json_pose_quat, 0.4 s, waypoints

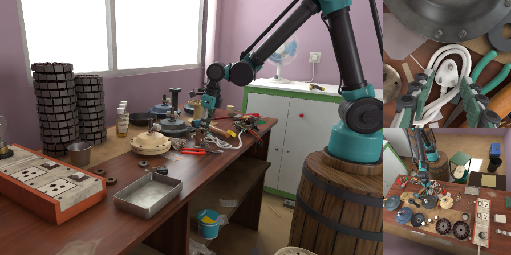R 703 -336 800, 14 -11 -98, -59 -81 1, 40. Camera 1030 716 1152, -24 -92 -30, -97 24 4
{"arm": {"position": [0.703, -0.336, 0.800], "rotation": [0.032, 0.947, -0.308, 0.082], "gripper": 0.040}}

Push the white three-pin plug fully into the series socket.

{"arm": {"position": [0.702, -0.336, 0.788]}}
